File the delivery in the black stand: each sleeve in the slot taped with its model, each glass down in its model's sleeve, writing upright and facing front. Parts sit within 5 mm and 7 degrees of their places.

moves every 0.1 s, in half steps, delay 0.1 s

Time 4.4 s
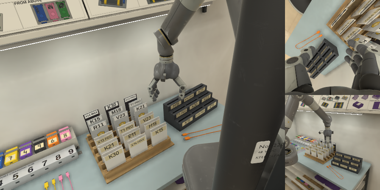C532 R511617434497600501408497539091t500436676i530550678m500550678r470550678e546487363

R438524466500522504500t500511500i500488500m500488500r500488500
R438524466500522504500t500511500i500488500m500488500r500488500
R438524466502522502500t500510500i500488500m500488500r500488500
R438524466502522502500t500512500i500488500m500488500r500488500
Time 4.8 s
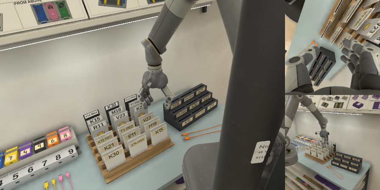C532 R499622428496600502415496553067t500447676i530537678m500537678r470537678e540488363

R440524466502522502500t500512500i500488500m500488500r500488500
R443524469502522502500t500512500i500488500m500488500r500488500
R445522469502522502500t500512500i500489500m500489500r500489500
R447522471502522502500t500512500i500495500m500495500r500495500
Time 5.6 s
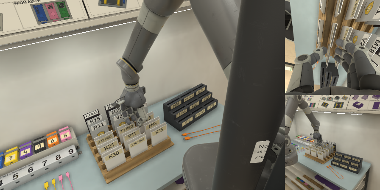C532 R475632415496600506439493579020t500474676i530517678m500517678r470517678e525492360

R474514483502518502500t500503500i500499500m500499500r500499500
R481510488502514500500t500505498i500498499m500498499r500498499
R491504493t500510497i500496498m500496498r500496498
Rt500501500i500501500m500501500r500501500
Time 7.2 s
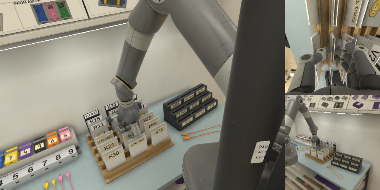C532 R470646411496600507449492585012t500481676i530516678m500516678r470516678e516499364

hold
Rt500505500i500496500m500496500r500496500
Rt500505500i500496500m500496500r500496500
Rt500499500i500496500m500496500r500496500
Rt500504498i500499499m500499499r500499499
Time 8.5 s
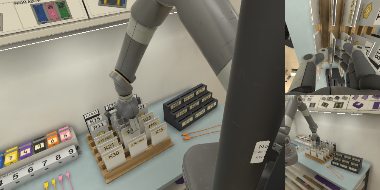C532 R470636411496600507449492585001t500487675i530511677m500512677r470512677e522493358

R502408500
R508404503
R519406510
R532416520500498500500
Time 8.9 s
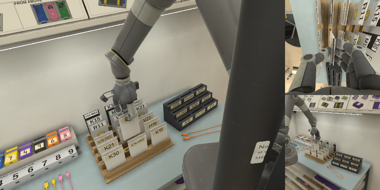C532 R472612412495600507449491585001t500487675i530511677m500511677r470512677e531486350

R551432530
R568448539
R581466546
R590482551498498500500
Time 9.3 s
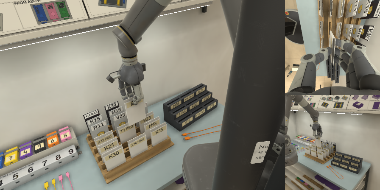C532 R483601419495600508448491585001t500487675i530511677m500511677r470512677e541482347

R594494552
R594504552500498498500
R594512552
R592516552e510510519
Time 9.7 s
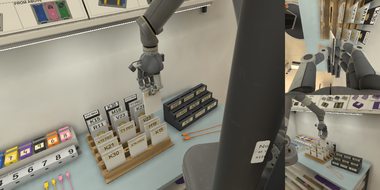C532 R507601432495600507446492584001t500487675i530511677m500511677r470512677e546482350

R592520552
R593524550500498500500
R591526549
R590528551500500498500
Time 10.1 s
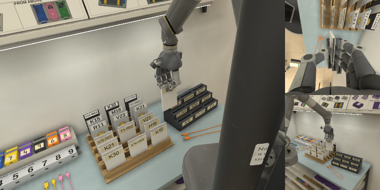C532 R527606443495600506445492583001t500487675i530511677m500511677r470512677e548484357

R590530551500498498500
R588532551
R588532551
R588532551
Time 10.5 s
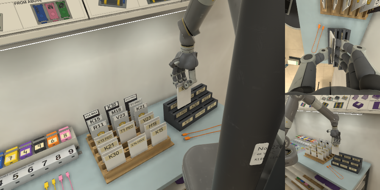C532 R545612453495600506445493583001t500487675i530511677m500511677r470512677e552489368

R588532553500498498500
R586534555
R586536555
R584536557502498500500
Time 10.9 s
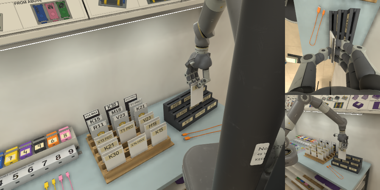C532 R564620465496600505444494582001t500487675i530511677m500511677r470512677e559498381

R578534558
R571534559
R558530555504500500500
R541526547
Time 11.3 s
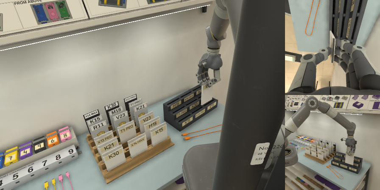C532 R583628480495600505443493582001t500487675i530511677m500511677r470512677e567509393

R524516531
R508506513
hold
R500498500502500500500
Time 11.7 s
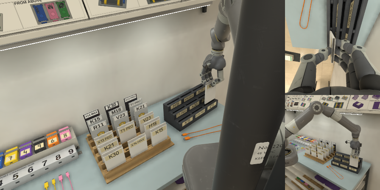C532 R586630484495600506443492582001t500487675i530511677m500511677r470512677e569513396

hold
hold
R498510500502500500500
R500520502504500502500
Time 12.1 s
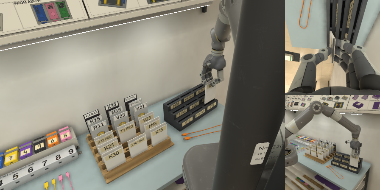C532 R586631484495600507443491582001t500487675i530511677m500511677r470512677e569513396

R502530502
R500536500
R498544500e496520516
R500548500
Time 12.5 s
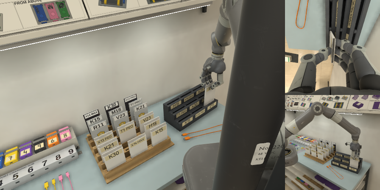C532 R586638484494599508443490582001t500487675i530511677m500512677r470512677e570516399

R500538500
R500522500
R500510498
hold
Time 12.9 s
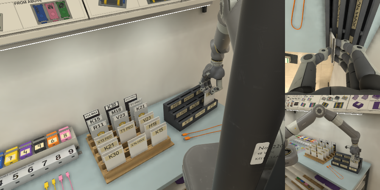C532 R586645484494599508443490581001t500487675i530511677m500512677r470512677e570519401

R500500500
hold
Rt500515494i500492497m500492497r500492497
Rt500505498i500497499m500497499r500497499
Rt500499500i500501500m500501500r500501500
Rt500498500i500502500m500502500r500502500
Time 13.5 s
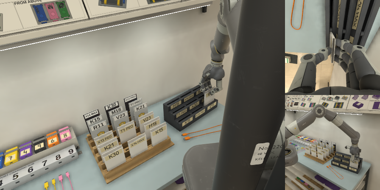C532 R586645484494599508443490581005t500485675i530513678m500513678r470513678e570519401

Rt500497500i500503500m500503500r500503500
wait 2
Rt500498500i500502500m500501500r500501500
R500496500m500501500r500501500
R500482500m500501500r500501500
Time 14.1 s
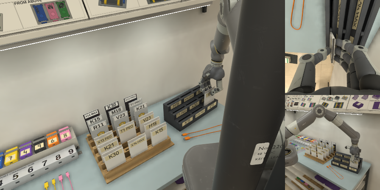C532 R586645484494599508443490581010t500483675i530516678m500515678r470516678e570519401

R500466500t500499500m500501500
R500452500m500501500
R496444498r500501500
R482446484
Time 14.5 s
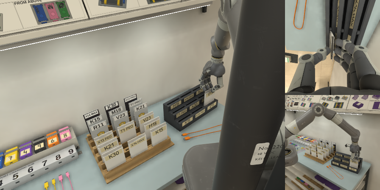C532 R586637484494599509443489581012t500482676i530517678m500516678r470516678e569514397

R464454467
R442464449
R425474436500502502500
R420486430
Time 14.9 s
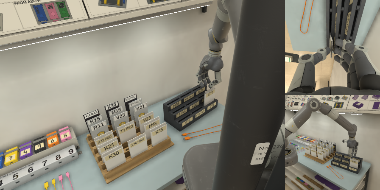C532 R576628476494599509443489582012t500481676i530517678m500517678r470517678e563503387

R420494430502502500500
R418500430502502500500
R418502430500502502500t500499500
R418506430500502502500
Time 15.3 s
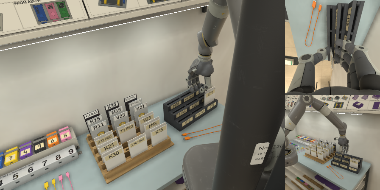C532 R555626458493599511445487582012t500481676i530517678m500517678r470517678e556494375

R418508430500502502500
R420510430500502502500
R420512432
R420512432500502500500
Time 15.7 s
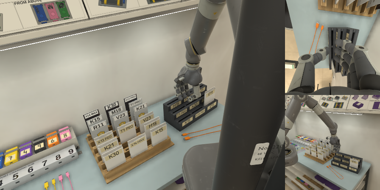C532 R537629442492599512446486583013t500481676i530517678m500517678r470517678e550489366

R418512432
R418514430502502502500
R420516430502502502500e464492467
R420516432500502502500
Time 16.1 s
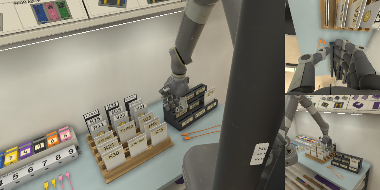C532 R521631429492599514448484584013t500481676i530517678m500517678r470517678e542486359

R419518436500502502500
R434516448
R452514462502502500500
R474508481
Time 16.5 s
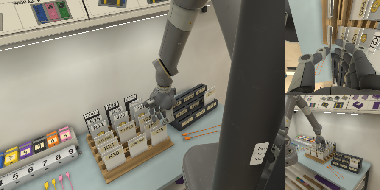C532 R505635416492599514449483585013t500481676i530517678m500517678r470517678e535486354

R493502495
hold
hold
R500524500
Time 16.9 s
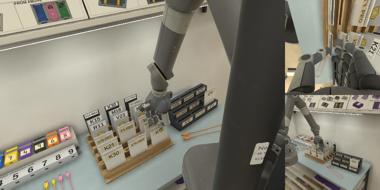C532 R503636415492599515450483585013t500481676i530517678m500517678r470517678e534487354

R500548500498498500500
R500552500
R500542500
R500522498
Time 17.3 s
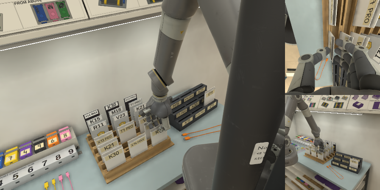C532 R503645415492599514449484585013t500481676i530517678m500517678r470517678e530492362

hold
R500500500
hold
Rt500503500i500496500m500496500r500497500
Rt500504500r500496500
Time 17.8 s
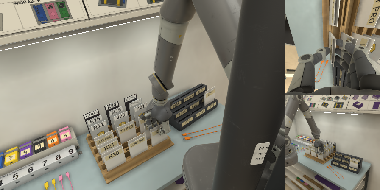C532 R503647415492599514449484585013t500481676i530516678m500517678r470517678e530492363

Rt500504500i500496500m500495500r500496500
Rt500504500i500495500m500495500r500496500
Rt500504500m500495500r500496500
Rt500499500i500499500m500501500r500495500
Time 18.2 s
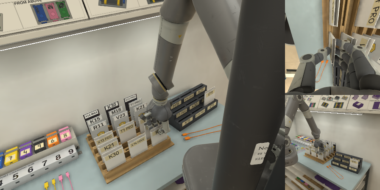C532 R503647415492599514449484585004t500484676i530512678m500512678r470513678e530492363

Rt500504498i500498499m500498499r500499499
Rt500513494i500494497m500493497r500495497
Rt500521491i500489496m500489496r500492496
Rt500522489i500488495m500488495r500489496
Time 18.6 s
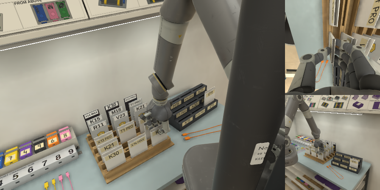C532 R503647415492599514449484585002t500486675i530511678m500511678r470511677e530492363

R500496500
R500484500m500488495
R502466500
R502450500
